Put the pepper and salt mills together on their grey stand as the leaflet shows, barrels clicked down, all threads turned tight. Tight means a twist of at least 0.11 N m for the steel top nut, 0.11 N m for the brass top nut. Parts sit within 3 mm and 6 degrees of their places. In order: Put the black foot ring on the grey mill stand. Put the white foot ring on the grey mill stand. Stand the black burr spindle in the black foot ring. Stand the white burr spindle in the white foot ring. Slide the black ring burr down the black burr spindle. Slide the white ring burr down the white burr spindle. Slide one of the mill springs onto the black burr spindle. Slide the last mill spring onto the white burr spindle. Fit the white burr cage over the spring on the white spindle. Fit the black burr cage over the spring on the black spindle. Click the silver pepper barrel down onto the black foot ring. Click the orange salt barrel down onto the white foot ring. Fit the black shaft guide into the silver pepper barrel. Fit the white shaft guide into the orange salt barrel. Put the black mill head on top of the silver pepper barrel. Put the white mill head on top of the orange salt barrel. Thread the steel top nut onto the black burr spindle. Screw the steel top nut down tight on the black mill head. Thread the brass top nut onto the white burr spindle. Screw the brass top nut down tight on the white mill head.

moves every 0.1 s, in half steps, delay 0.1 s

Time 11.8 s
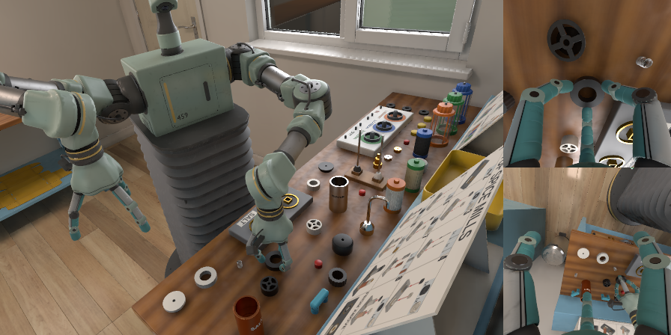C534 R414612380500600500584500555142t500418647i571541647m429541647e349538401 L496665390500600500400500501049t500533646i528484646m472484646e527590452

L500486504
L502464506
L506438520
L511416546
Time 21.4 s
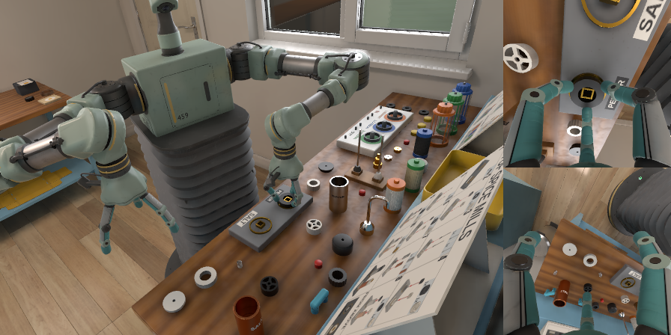C534 R423623383500600500566500575142t500418647i571541647m429541647e355581385 L508659441500600500400500501048t500532646i527484646m473484646e560585485

hold
hold
hold
R500496504
R500494506
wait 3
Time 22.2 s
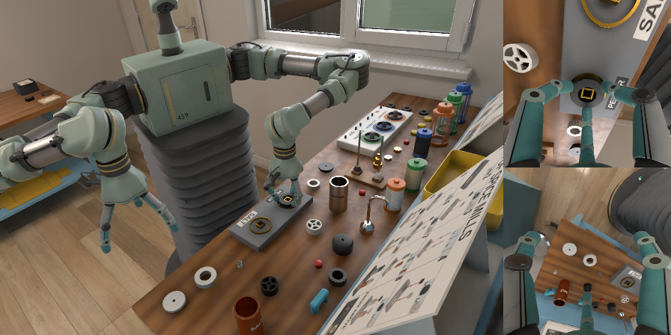C534 R423623384500600500566500575142t500418647i571541647m429541647e355581385 L508659441500600500400500501048t500532646i527484646m473484646e560585485

R512506502t500503500i497498500m503498500 Lt500492497i490506496m510506497
R522512500t500512500i490494500m510494500 Lt500497499i496502499m504502499
R530520501i490494500m510494500 Lt500501500i501500500m499500500
R532522501t500510499i491495499m509495499 L500496502t500502500i502499500m498499500
R536526501t500506500i491495500m509495500 L500482502t500503500i503498500m497498500
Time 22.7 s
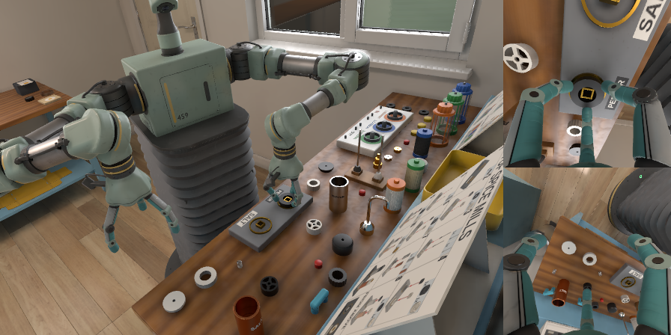C534 R426624383500600500566500575127t500428647i562536647m438536647e357582384 L508659441500600500400500501050t500533646i528483646m472484646e560585485

R542528499t500505500i490495500m510495500 L504464504t500504500i503498500m497498500
R548532499t500505500i490494500m510494500 L524442516500494500500t500504500i504497500m496497500
R552536499t500507500i490494500m510494500 L547428529500486500500t500503500i504498500
R552538499t500508500i490494500m510494500 L571418543500476500500m497499500
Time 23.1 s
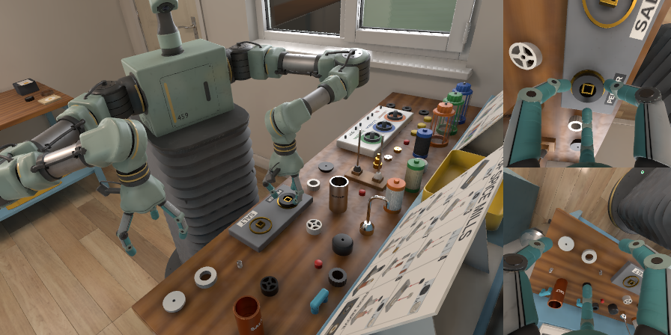C534 R432629383500600500566500575105t500436647i551529647m449529647e363585382 L508655441500600500400500501058t500538646i532481646m468481646e560582487

R550540501t500508500i490494500m510494500 L585416552500468500500t500501500
R548540499498500502500t500508500i491495500m509495500 L593418556500462500500m499500500
R548542499t500509500i496498500m504498500 L597420558500462500500
R544544499t500509500i496498500m504498500 L597422558500462500500
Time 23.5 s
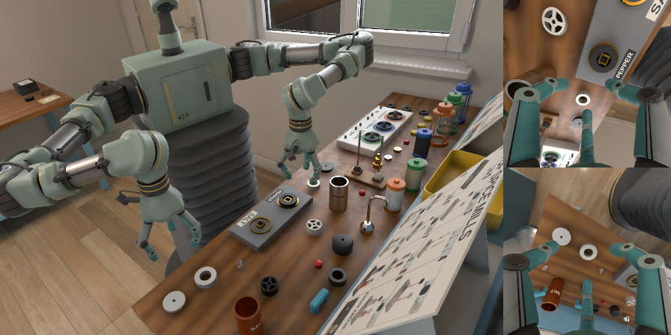C534 R441636382500600500566500575080t500446647i539523647m461523647e371589380 L521642448500600499401500485063t500539646i534480646m466480646e566574502

R540546499t500510500i498499500m502499500 L599422558500460500500
R534548499t500509498i485491496m515491496 L597422558500460500500
R528548499t500502500i499499500m501499500 L599424560500460500500
R524548500t500501500 L599426560502462500500
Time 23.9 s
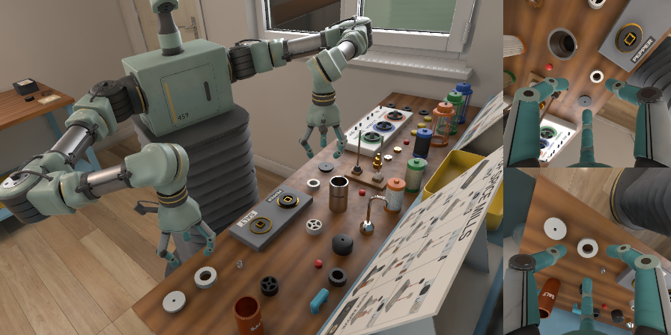C534 R448644381499600500566501575063t500458646i533519646m467519646e378593379 L538630457500600499407500463063t500539646i534480646m466480646e569569520

R520546500 L601430560502462500500
R514540500 L599436558502464500500
R508532500 L595448556500470500500
R502526502 L575470545500480498500
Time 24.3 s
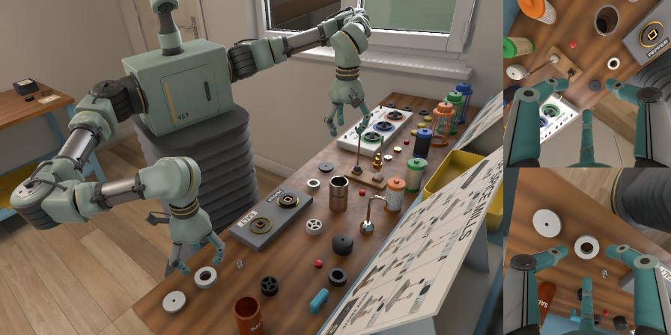C534 R452652381499600500566501575065t500459646i535520647m465520647e382598380 L555618466499600500417499444063t500539646i534480646m466480646e569565535

R502522502 L553494535
R500518500 L530508519
R500512500 L514512508
R498508500
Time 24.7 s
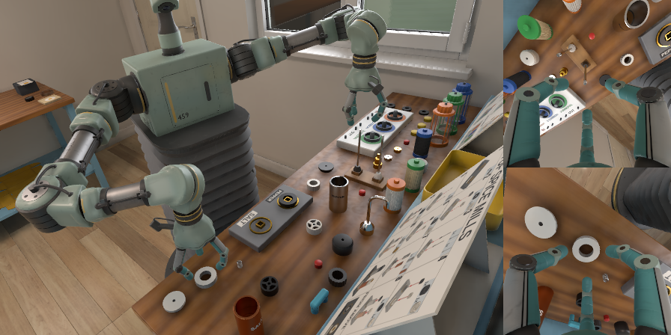C534 R452656381499600500566501575065t500459646i535520647m465520647e382601380 L565616472500600499422499437063t500539646i534480646m466480646e568566543

R498506500 L498504502
hold
hold
hold
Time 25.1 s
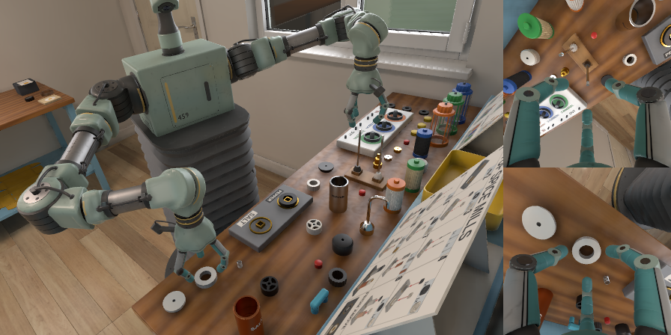C534 R452658381499600500566501575065t500459646i535520647m465520647e382602380 L566617473500600500422500437063t500539646i534480646m466480646e568567543

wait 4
R496498500 L496496498
L494496498
hold
hold
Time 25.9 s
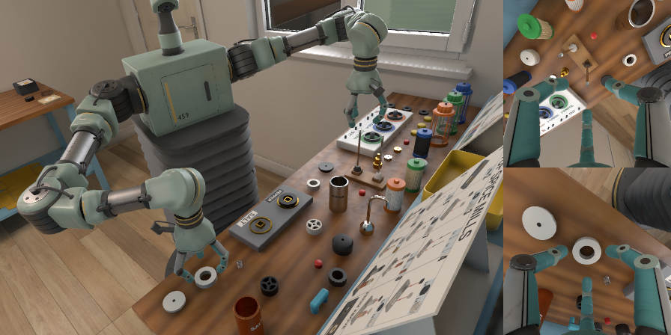C534 R452658381499600500566501575065t500459646i535520647m465520647e382602380 L566617472500600500422500437063t500539646i534480646m466480646e568567543

hold
hold
R496516502500500498500 Lt500493500i493504500m507504500
R494532502 Lt500489500i490506500m510506500
R494542502 Lt500489500i490506500m510506500
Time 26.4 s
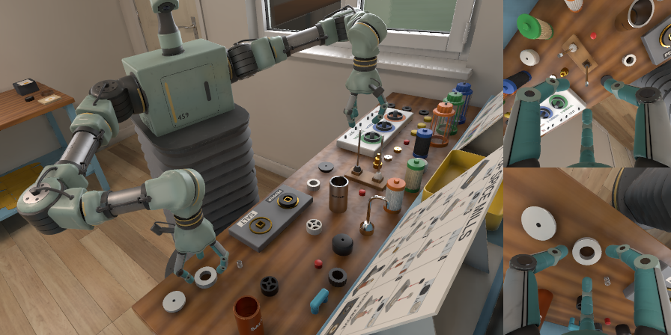C534 R452659381500600500566500575065t500459646i535520647m465520647e382602381 L566617472500600500422500437056t500536646i531482646m469482646e568567543

R496536500 Lt500489500i490506500m510506500
R496524500 Lt500489500i490506500m510505500
Lt500498500i496502499m504502499
Lt500499500i498501500m502501500
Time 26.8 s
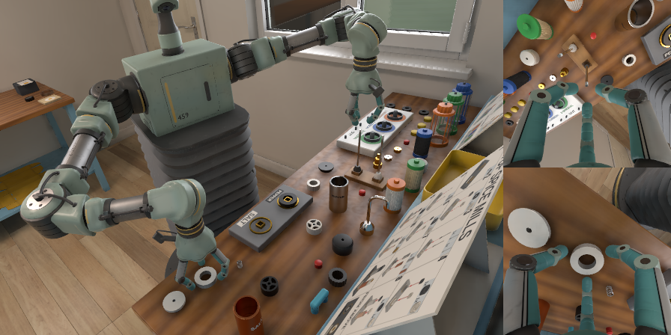C534 R452665381500600500566500575065t500459646i535520647m465520647e381606381 L566617472500600500422500437028t500521646i519489647m481489647e568567543

Lt500498500i497502499m503502499
Lt500493498i492505497m508505497
Lt500501500i499500500m501500500
Lt500497499i496502499m504502499
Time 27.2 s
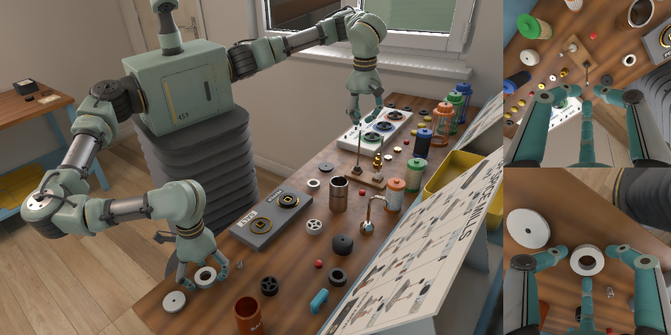C534 R452665381500600500566500575065t500459646i535520647m465520647e381606382 L566617472500600500422500437018t500518645i514492645m486492645e568567543

Lt500501501i502499502m498499502
Lt500498499i498501499m502501499
Lt500494498i493504497m507504497
Rt500504500i495497500m505497500 Lt500500501i502499501m498499501
Lt500502502
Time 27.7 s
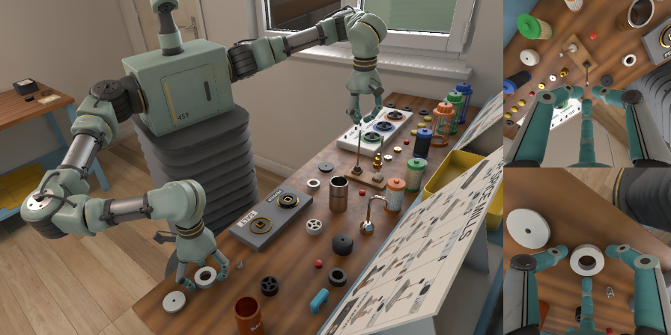C534 R452665381500600500566500575065t500459646i535520647m465520647e381606382 L566617472500600500422500437012t500515644i511493644m489493644e568567543

Rt500505500i495497500m505497500
Rt500505500i495497500m505497500
Rt500504500i495497500m505497500
Rt500504500i495497500m505497500
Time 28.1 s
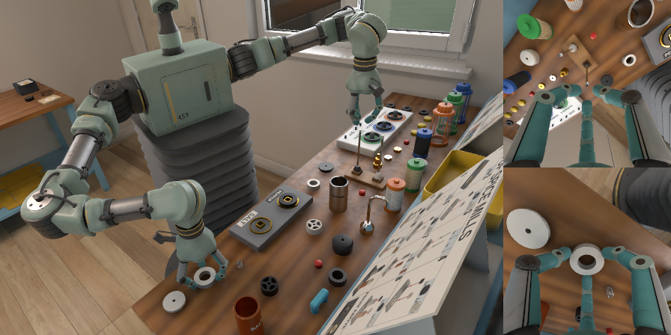C534 R452665381500600500566500575052t500465646i529516647m471516647e381606382 L566617472500600500422500437021t500519647i516491646m484491646e568567543

Rt500501500i497499499m503499499
Rt500506499i492496497m508496497
Rt500510497i487493495m513493495
Rt500511496i485492494m515492494
R502488504
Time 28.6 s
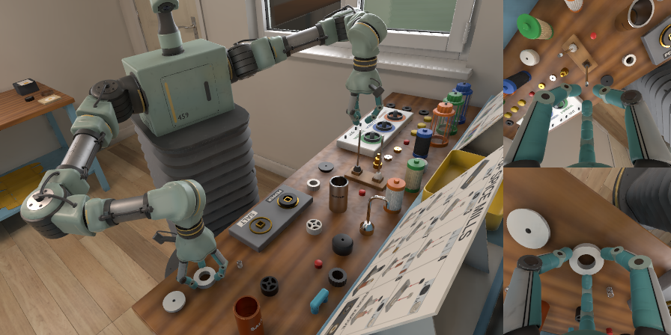C534 R452665381500600500566500575048t500467646i528515647m473516647e381606382 L566617472500600500422500437021t500519647i516491646m484491646e568567543

R504470508t500510497
R520454522
R541446545
R563444567
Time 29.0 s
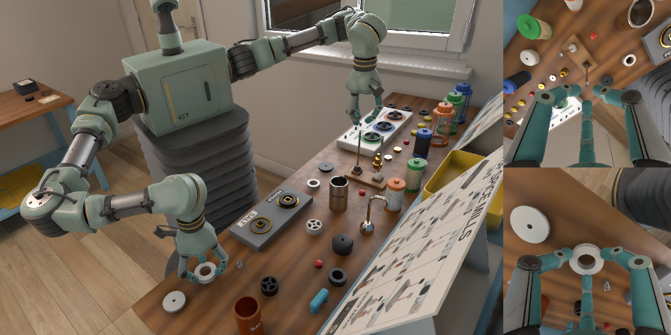C534 R453661383500600500566500575048t500467646i527515646m473515646e382605381 L565617472500600500422500437021t500519647i516491646m484491646e568567543

R576446581
R582450588
R584454590
R584458592
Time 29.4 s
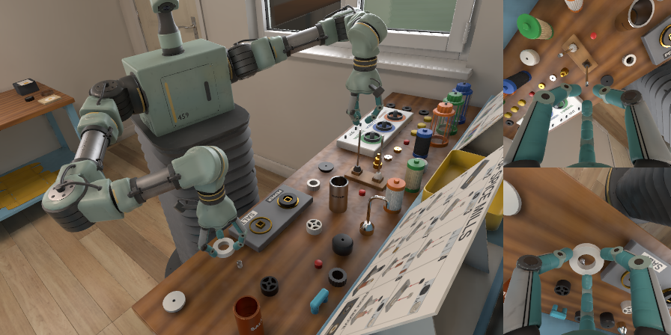C534 R468652397500600500566500575048t500467646i527515646m473515646e400601381 L566617472500600500422500437021t500519647i516491646m484491646e568567543

R586462594
R582472590
R574484581502500498500
R559500565
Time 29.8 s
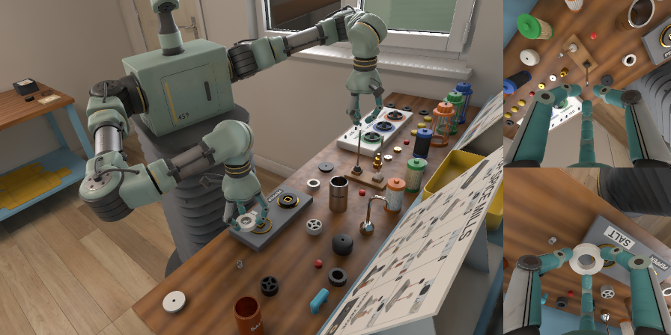C534 R480647410500600500566501575048t500467646i527515646m473515646e414599383 L566617472500600500422500437021t500519647i516491646m484491646e568566543

R539514545
R521522526
R508520512
R502514504
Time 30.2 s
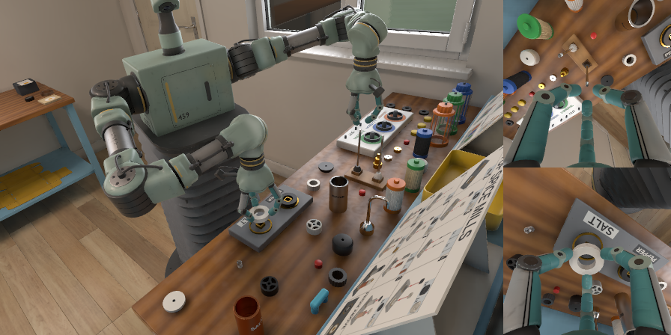C534 R487650417500600500566500575048t500467646i527515646m473515646e424601387 L566617472500600500422500437021t500519647i516491646m484491646e568566542

R498508502
hold
hold
hold
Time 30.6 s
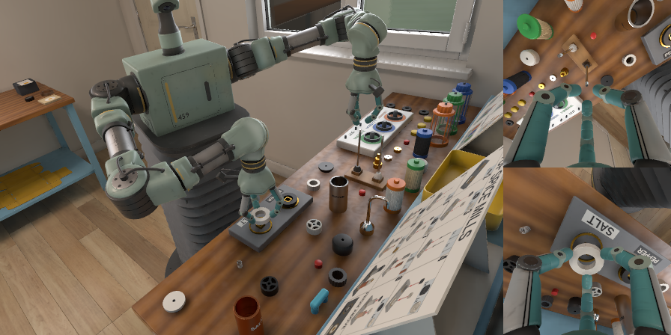C534 R488651417500600500566499575048t500467646i527515646m473515646e424602388 L566617472500600500422500437021t500519647i516491646m484491646e568566542

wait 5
R494514502498500500500
R492528502
R492534502
R494528500
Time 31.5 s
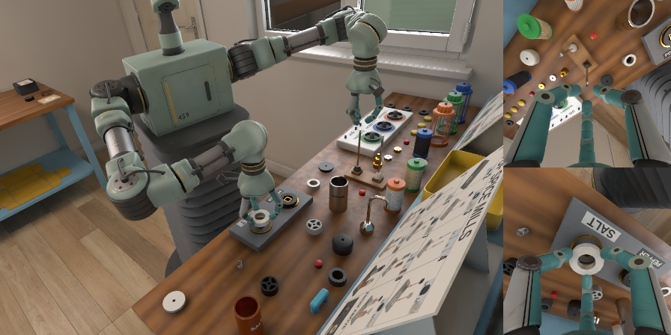C534 R487654418500600500566500575048t500467646i527515646m473515646e424604388 L566617472500600500422500437021t500519647i516491646m484491646e568566543

R496518500
hold
hold
hold
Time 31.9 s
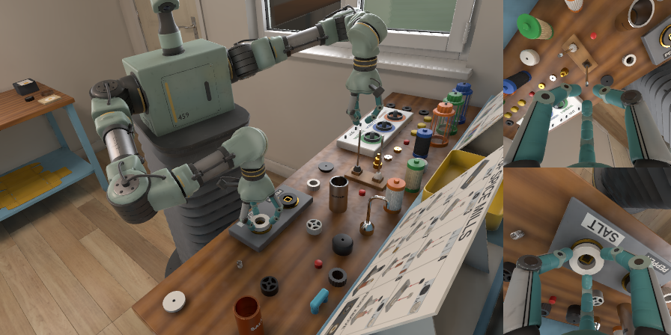C534 R487657417500600500566500575048t500467646i527515646m473515646e423606388 L566617472500600500422500437021t500519647i516491646m484491646e568566543

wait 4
R496498502
R496500502i485493495m513491495
R496502502
R498506502
R498508500
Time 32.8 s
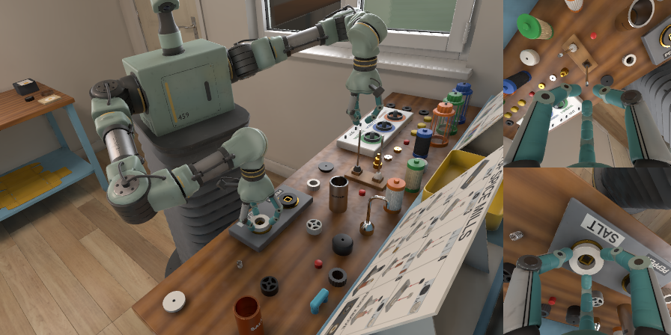C534 R487658418500600500566500575048t500467646i527515646m472515646e423607388 L566617472500600500422500437021t500519647i516491646m484491646e568566543

R498506500
hold
Ri486493495m514493495
hold
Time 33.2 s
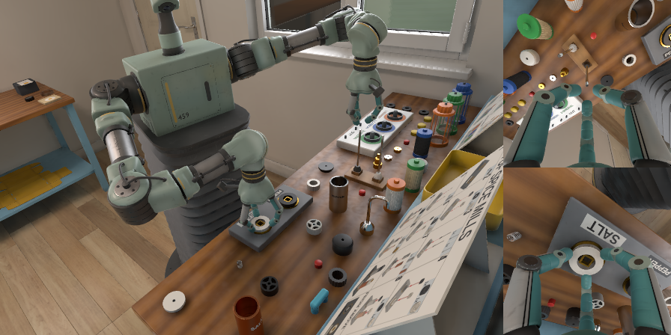C534 R487659418500600500566500575048t500467646i527515646m472515646e423608388 L566617472500600500422500437021t500519647i516491646m484491646e568566543

hold
Rt500505499i493496498m507496498 L498522502
Rt500499500i499500500m500499500 L500548502
Rt500499500i501501500m499501500 L500578502
Rt500498500i502501500m498501500 L498594500
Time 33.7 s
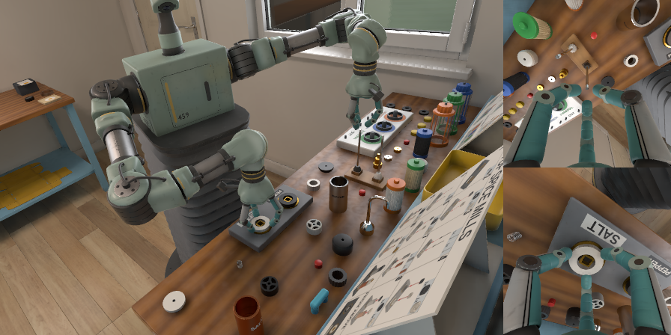C534 R487659418500600500566500575050t500465646i528516647m471515647e423608388 L566622472500600500422500437021t500519647i516491646m484491646e569568543

Rt500497500i503502500m497502500 L496598500
Rt500494500i506503500m495503500 L496590500500500500500
Rt500496500m496503500 L496570502
L496550502
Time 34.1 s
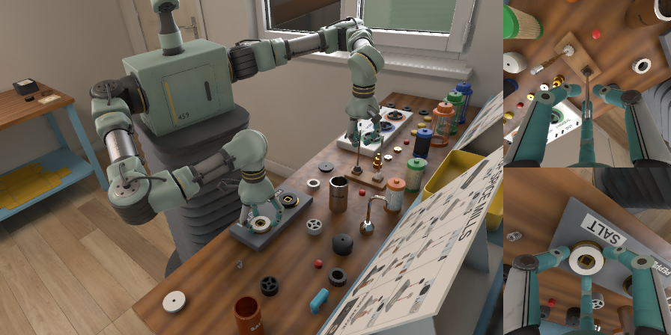C534 R487659417500600500566500575060t500461646i532518647m467518647e423608388 L566638472500600500422500437021t500519647i516491646m484491646e570574543

Rm499502500 L496528502
hold
hold
L498498500
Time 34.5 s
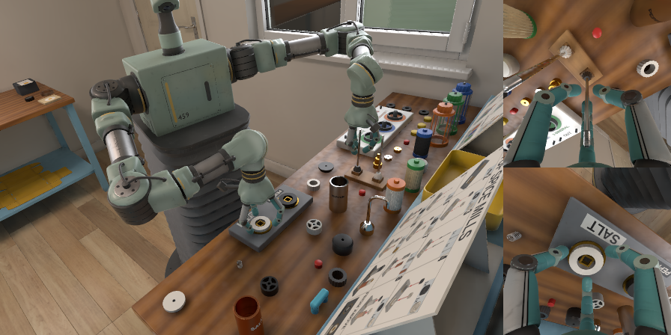C534 R487659418500600500566500575063t500460646i534520647m466520647e423608388 L566643472500600500422500437021t500519647i516491646m484491646e570577543

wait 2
Lt500495500i496502500m504502500
hold
Lt500495500i496503500m504503500
Lt500495500i496503500m504503500
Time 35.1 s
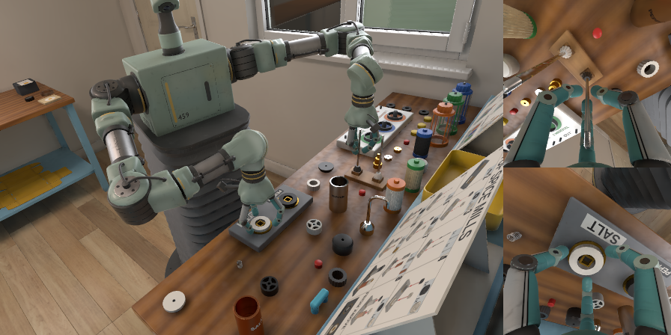C534 R487659417500600500566500575063t500460646i534520647m466520647e423608388 L566643472500600500422500437014t500514647i513492647m487492647e570577543

Lt500495500i496503500m504503500
Lt500495500i495502500m505502500
Lt500495500i495502500m505502500
Li497501500m505503500
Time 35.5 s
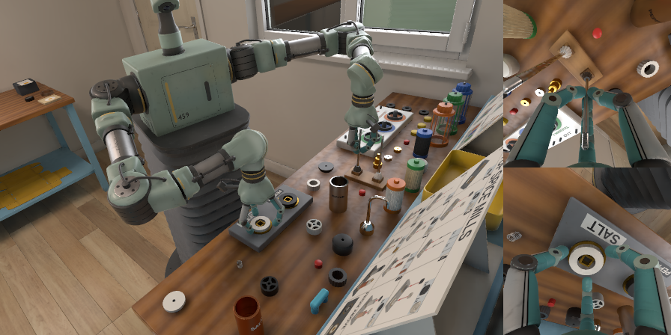C534 R487659417500600500566500575063t500460646i534520647m466520647e423608388 L566643472500600500422500437004t500509647i509495647m491495647e570577543

Lt500497498i496503497m504502497
Lt500494496i492505494m508505494
Lt500493496i491506494m508505494
Li491505495
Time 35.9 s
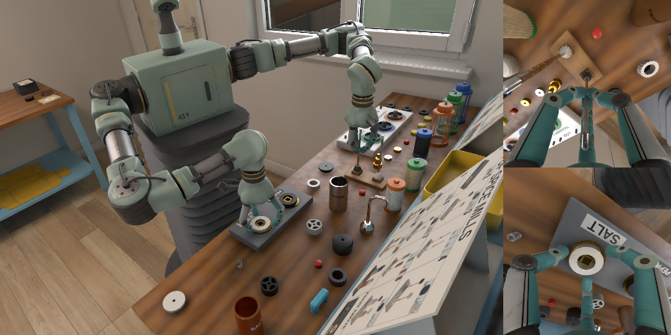C534 R487659418500600500566500575063t500460646i534520647m466520647e423608388 L566643472500600500422500437002t500508647i508495646m492496646e570577543

hold
hold
R496482502 L498474502
R496464498 L494454500
R486442476 L480440492
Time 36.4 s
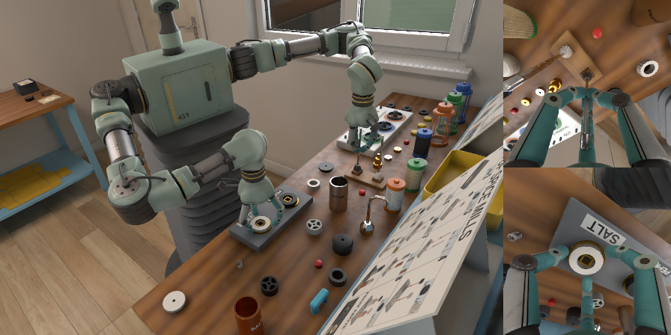C534 R487658418500600500566500575063t500460646i534520647m466520647e423607388 L566642472500600500422500437001t500508647i508495646m492496646e570577543

R475428452 L458440479e501466470
R463418425 L425448461e503468446
R458416409 L397460446
R454418401 L377470436
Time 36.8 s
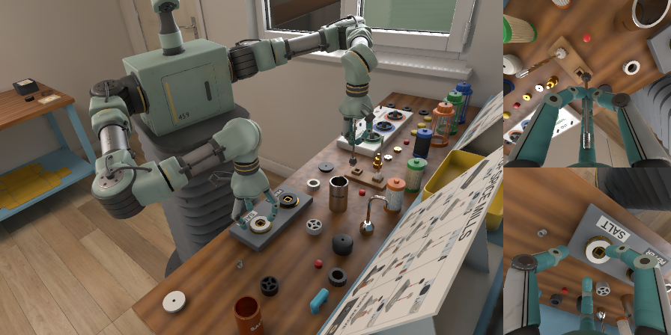C534 R483647410500600499566500575063t500460646i534520647m466520647e419600385 L559633469500600500422500437001t500508647i508495646m492496646e570572539

R454420397 L371476432
R454420397 L367480431
R454422397 L367482431
R452422397 L367486431
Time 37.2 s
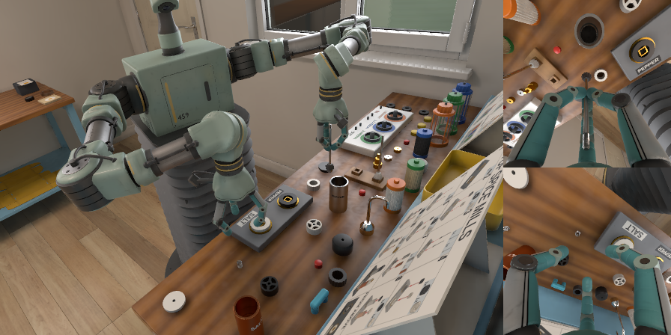C534 R476634393500600500566500575063t500460646i534520647m466520647e409589381 L538629457501600500422500437001t500508647i508495646m492496646e570569523

R452424397 L367490431
R450424395500500500500 L373500436
R450424395 L385508440
R450426395 L411520454
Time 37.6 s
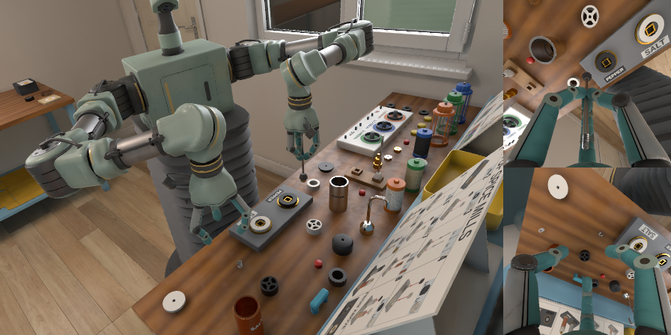C534 R468622375500600500566500576063t500460646i534520647m466520647e400578379 L517628446501600500422501437001t500508647i508495646m492496646e565568501

R452430395 L441528471
R454438397 L468528485
R456448403 L486522496
R464470421
